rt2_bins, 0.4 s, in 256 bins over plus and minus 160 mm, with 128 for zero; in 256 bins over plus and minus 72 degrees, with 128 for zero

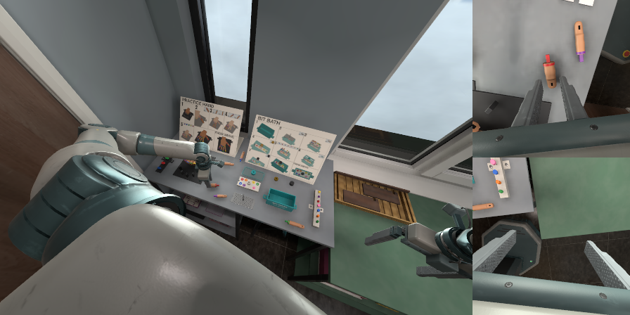R 445 -321 244, 1 0 -100, 0 -100 0, 128. L 377 411 43, 0 0 -100, -83 -56 0, 32. Base. Head 35 52. Camera 116 44 816, 50 35 -79, 58 -82 0

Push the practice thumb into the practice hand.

0 128 128 128 128 128 128 0 128 128 113 128 128 128 191 128 128 128 128 128
